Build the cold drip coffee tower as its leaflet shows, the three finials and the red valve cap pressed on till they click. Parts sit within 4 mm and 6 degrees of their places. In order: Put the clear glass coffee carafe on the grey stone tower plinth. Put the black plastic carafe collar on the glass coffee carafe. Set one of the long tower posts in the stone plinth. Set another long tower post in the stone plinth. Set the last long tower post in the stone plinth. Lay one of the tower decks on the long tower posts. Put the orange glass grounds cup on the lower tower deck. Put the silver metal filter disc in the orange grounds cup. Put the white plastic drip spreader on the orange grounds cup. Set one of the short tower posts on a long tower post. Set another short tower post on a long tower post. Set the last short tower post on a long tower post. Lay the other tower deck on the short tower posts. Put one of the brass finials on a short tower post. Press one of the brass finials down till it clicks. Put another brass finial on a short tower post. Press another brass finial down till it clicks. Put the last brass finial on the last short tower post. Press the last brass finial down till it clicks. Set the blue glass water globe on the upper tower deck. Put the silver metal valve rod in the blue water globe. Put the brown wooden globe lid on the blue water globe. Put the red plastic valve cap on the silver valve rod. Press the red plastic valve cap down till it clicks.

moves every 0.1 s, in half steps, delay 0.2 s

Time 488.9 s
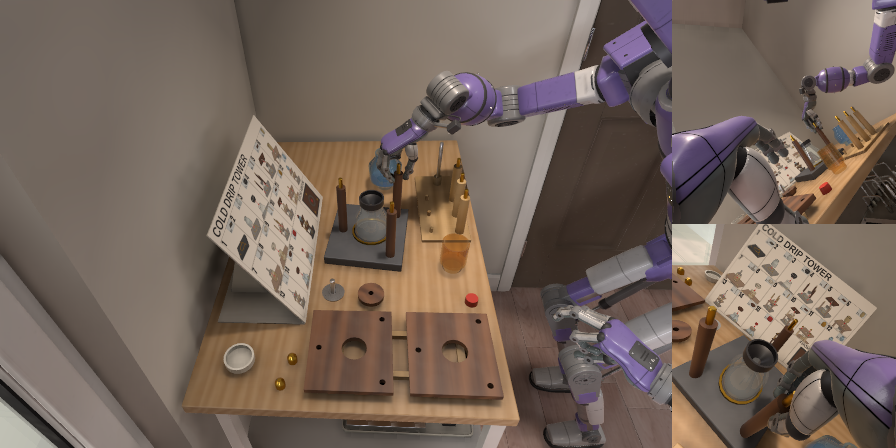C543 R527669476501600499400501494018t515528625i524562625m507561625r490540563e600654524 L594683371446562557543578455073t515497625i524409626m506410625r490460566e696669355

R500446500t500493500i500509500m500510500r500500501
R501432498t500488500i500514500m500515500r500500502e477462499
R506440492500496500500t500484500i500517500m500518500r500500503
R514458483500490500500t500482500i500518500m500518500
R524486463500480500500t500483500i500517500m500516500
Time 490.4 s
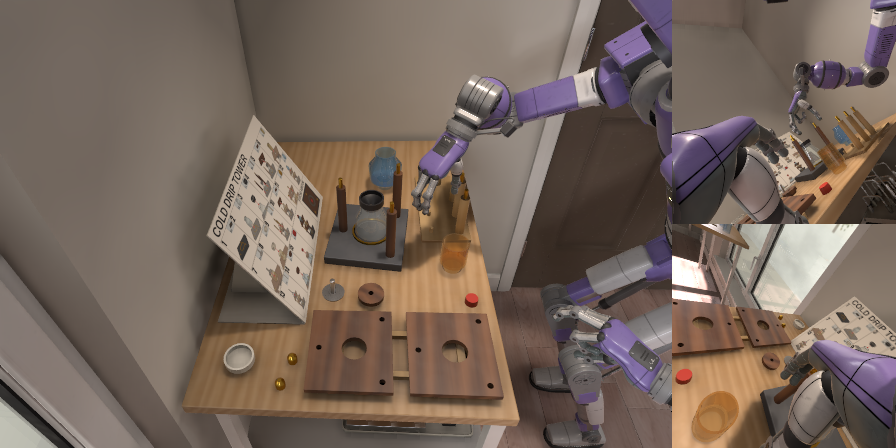C543 R546664444501600500420500440079t515500625i524594626m507594625r490540566e596655516 L594683371447562557543578455073t515497625i524409626m506410625r490460566e696669355

R513530425500464500500
R506528423500464500500
R501528420498464501500
R496528418499466502500
R491528415501464502500
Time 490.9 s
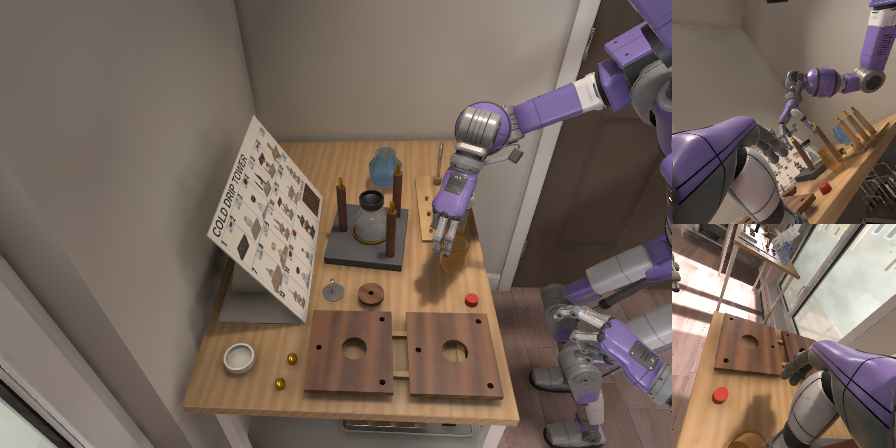C543 R550672423501600500446500416079t515500625i524594626m507594625r490540566e593657504 L594683371446562557543578455073t515497625i524409626m506410625r490460566e696669355

R490528417500464500500
R488528418498466501500e484480434
R489526422499468502500e481466439
R490524432499472502500e482458447
R493524448498478501500e487464458
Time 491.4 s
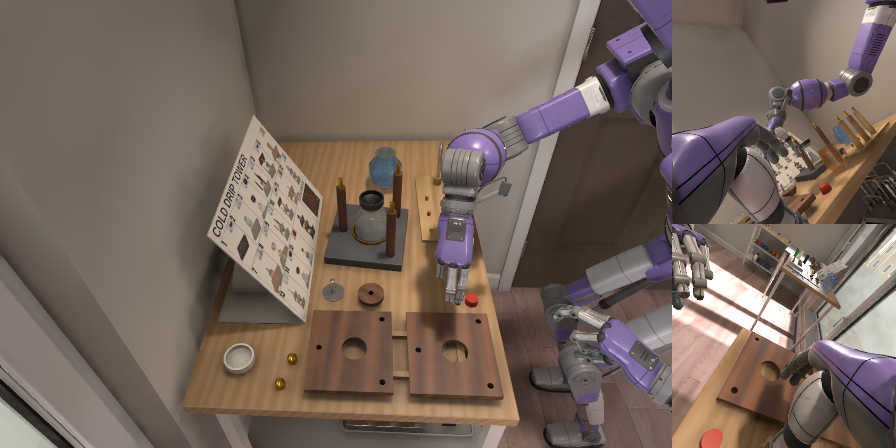C543 R548680400501600500477500403079t515500625i524594626m507594625r490540566e588654486 L594683371446562557543578455073t515497625i524409626m506410625r490460566e696670355

R493524464498484501500e491474469
R495526485e495486489
R499526496e494492502
R498516501500500500500
R498506501
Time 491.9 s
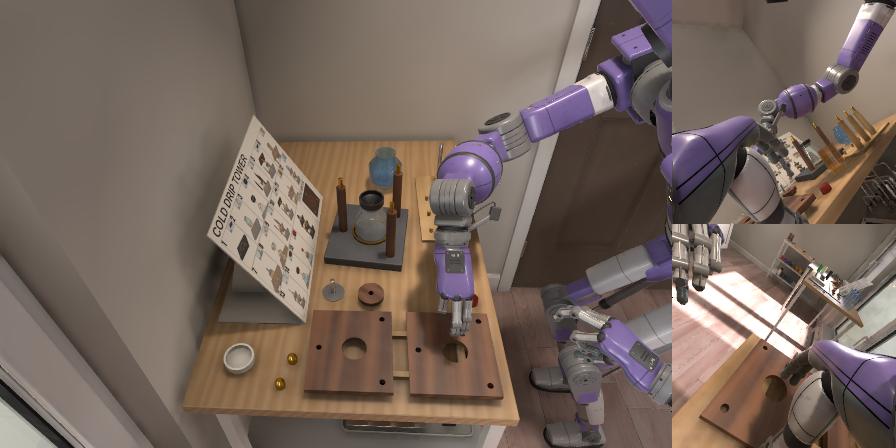C543 R546687389500600500492500400079t515500625i524594626m507594625r490540566e585646475 L594683371446562557543578455073t515497625i524409626m506410625r490460566e696669355

hold
hold
R501516502e499500504
R501532502e499498504
R501542502e499500502
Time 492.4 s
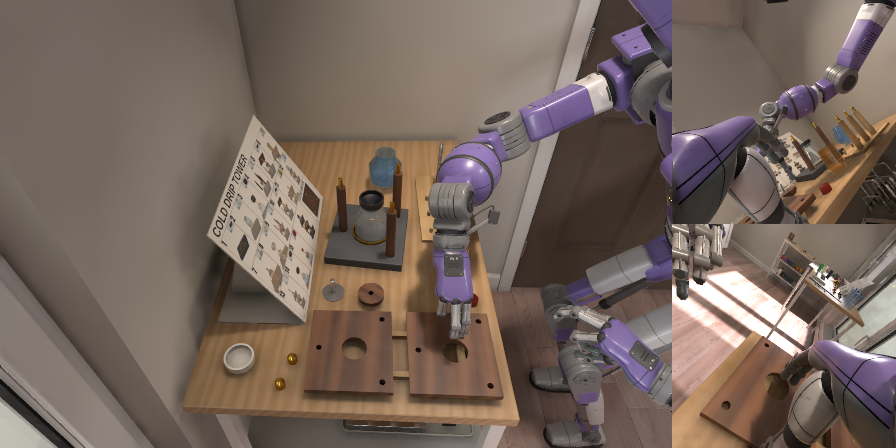C543 R546689389500600500493500400079t515500625i524594626m507594625r490540566e585645475 L594683371446562557543578455073t515497625i524409626m506410625r490460566e696669355

R500546500e500502500
R500538500e501502498
R500526500e501500498
R502514499
hold
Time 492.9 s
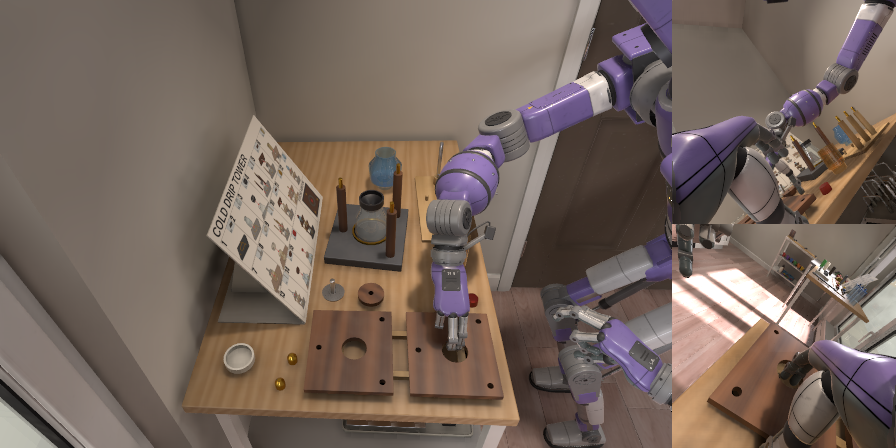C543 R546699390500600500493500400079t515500625i524594626m507594625r490540566e585645476 L594683371446562557543578455073t515497625i524409626m506410625r490460566e696669355

R500500500
hold
Ri500498500m500498500
Rt500503500i500496500m500495500
Ri500496500
Ri500496500m500495500
Rt500502500i500496500m500495500
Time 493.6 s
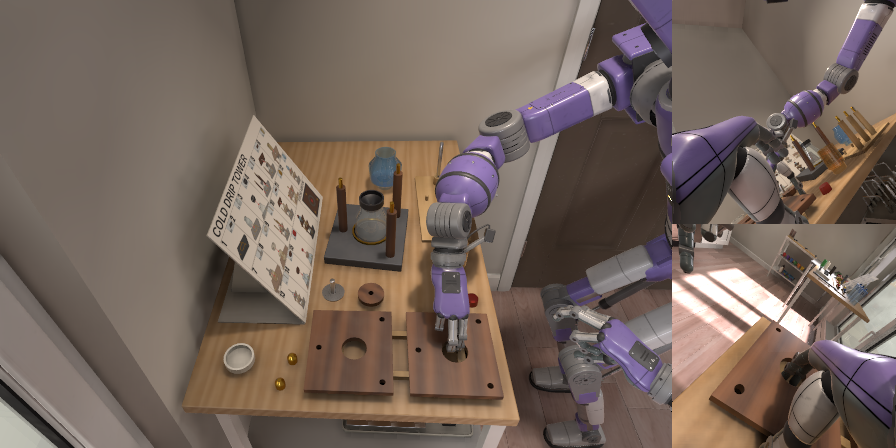C543 R546701390500600500493500400075t515501625i524591626m507591625r490540566e585646476 L594683371446562557543578455073t515497625i524409626m506410625r490460566e696669355

Rt500502500i500496500m500495500
Rt500502500i500496500m500495500
Rt500502500i500496500m500499500
Rt500502500i500496500m500501500
Rt500502500i500501500
